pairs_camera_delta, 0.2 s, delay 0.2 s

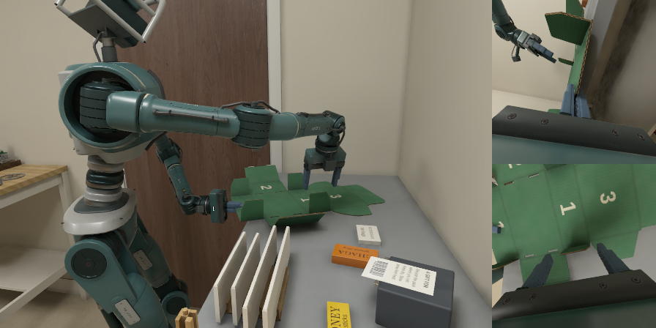R 232 62 1018, -2 84 55, 98 -9 17, 84. L -2 149 1108, 97 3 -25, 4 96 26, 3. Base. Camera 434, -4 -96 -26

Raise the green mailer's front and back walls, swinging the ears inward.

R: position x=+1 y=+24 z=+7 rotation rx=-0.2 ry=+0.0 rz=+0.1 | L: position x=+1 y=-5 z=+0 rotation rx=-1.4 ry=-2.4 rz=+8.3 grip=-3
